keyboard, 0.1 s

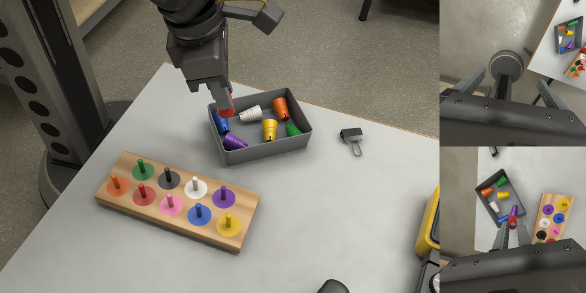R 0 400 408, 23 97 8, -1 9 -100, 18. L -8 212 732, 0 100 0, -26 0 -96, 110. Camera 536, -1 79 62, 100 1 0

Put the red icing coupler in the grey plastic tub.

R> d8 f5 w7 x17
